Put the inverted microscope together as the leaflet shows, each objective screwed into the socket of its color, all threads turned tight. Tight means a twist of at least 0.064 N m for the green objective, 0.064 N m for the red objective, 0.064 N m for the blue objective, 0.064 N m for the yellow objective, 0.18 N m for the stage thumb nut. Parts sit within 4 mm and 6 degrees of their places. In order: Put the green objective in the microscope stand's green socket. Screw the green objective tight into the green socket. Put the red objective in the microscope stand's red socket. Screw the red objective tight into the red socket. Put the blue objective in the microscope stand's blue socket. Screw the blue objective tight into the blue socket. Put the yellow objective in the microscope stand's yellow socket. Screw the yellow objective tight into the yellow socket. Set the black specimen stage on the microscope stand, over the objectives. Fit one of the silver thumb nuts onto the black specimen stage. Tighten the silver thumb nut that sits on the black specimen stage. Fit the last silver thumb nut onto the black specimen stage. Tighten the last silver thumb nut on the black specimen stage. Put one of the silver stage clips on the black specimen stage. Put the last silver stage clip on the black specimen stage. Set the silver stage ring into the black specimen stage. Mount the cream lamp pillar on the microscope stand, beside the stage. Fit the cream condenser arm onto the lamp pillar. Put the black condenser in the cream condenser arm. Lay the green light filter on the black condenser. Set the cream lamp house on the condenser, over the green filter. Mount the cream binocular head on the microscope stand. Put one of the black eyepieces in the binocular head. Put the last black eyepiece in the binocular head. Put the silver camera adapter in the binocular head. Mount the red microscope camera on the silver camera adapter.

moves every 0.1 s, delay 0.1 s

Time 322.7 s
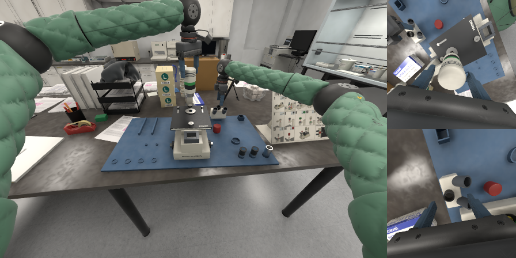C537 R544596450500600500504500400074e622547349 L495540408500600506433504426076e386508343 E499536

L494473493e504491498
L486474487
L474479480499500500500
L463489472
L453495466
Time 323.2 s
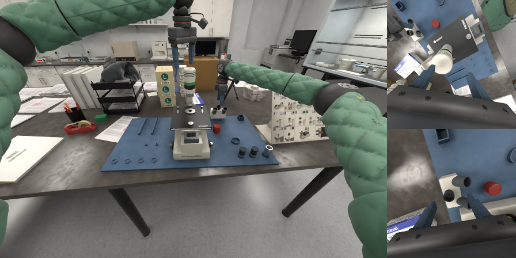C537 R544596450500600500504500400074e622547349 L487530402499600506433504426076e382503340 E499536

L448499462499500500500e454510476
L447501461498500500500e454511473
L447502460498500500500e454514471
L449502460498500500500e456516470
L448502460498500500500e457517467
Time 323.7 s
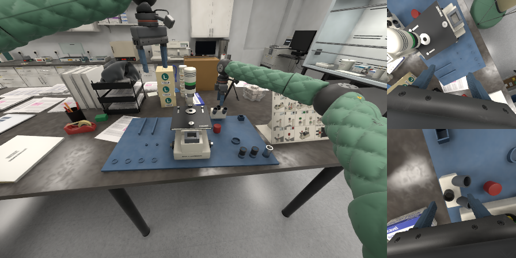C537 R544596450500600500504500400074e623547349 L461530382500600504433503426076e356507324 E499536

L448502461498500500500e458518465
L448501461497500500500e461518464
L450501462e464518463
L453502464e467519463
L463501471498500500500
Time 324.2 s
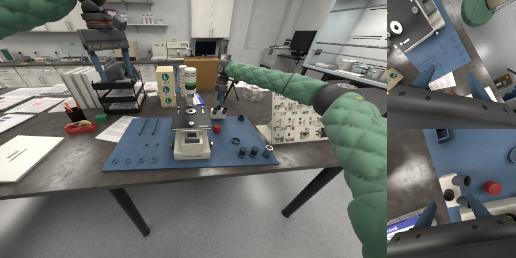C537 R544596450500600500504500400074e623547350 L433532363500600502433502426076e332515302 E499536

L473500478
L485500487
L495499494
hold
hold
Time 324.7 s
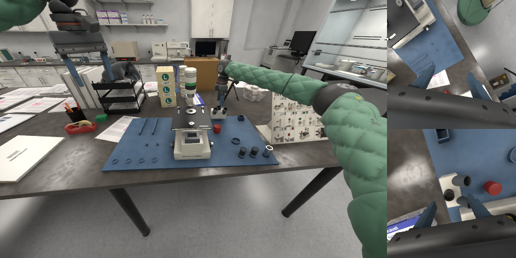C537 R545596451500600500504500400074e623547350 L423533355501600500433500426076e323521291 E499536

hold
hold
hold
L503498498
hold
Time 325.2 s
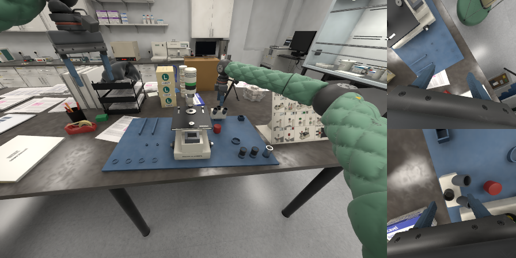C537 R544596451500600500504500400074e623547350 L423533355500600500433500426076e323521291 E499536

hold
hold
hold
R501501498
R501504498
R501509499
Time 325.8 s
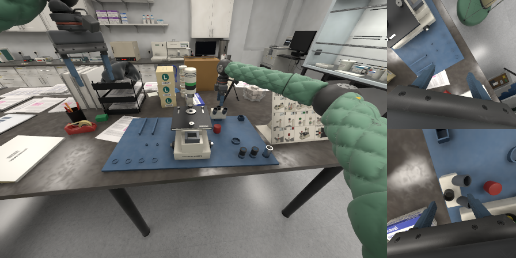C537 R544597450500600500504500400074e623548350 L423533355500600500433500426076e323521291 E499536

R501514499 L502498499
R501519499
R501521498
R501521498
R501520499e492510504
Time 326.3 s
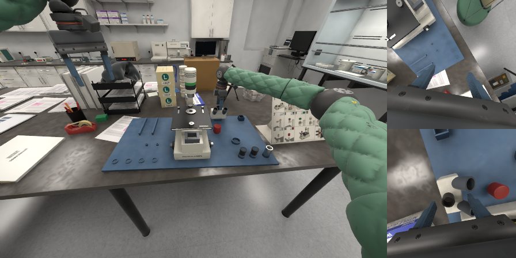C537 R544606450500600500504500400074e623553350 L423533355500600500433500426076e323521291 E499536

R501517499
R501514499
R501511498
R502507499500500500460
R501502499500500500460
